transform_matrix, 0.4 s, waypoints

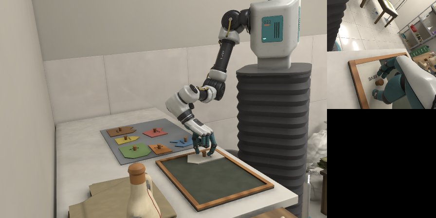R 430 -205 31, 8 4 -100, 3 100 4, 35, tips 15 18 125, 24 69 126, 7 69 126, -10 41 66, -21 39 59. Base. Camera 1411 165 483, -85 -47 -25, -46 88 -8
matrix: -0.996 0.028 0.084 0.430 0.031 0.999 0.041 -0.205 -0.083 0.043 -0.996 0.031; gripper: 0.035; thumb: 0.015 0.018 0.125; index: 0.024 0.069 0.126; middle: 0.007 0.069 0.126; ring: -0.010 0.041 0.066; little: -0.021 0.039 0.059
base: 0.000 0.000 0.000

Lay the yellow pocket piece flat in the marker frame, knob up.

matrix: -0.983 0.171 0.072 0.424 0.173 0.985 0.023 -0.254 -0.066 0.035 -0.997 0.075; gripper: 0.030; thumb: 0.015 0.024 0.125; ring: -0.010 0.040 0.066
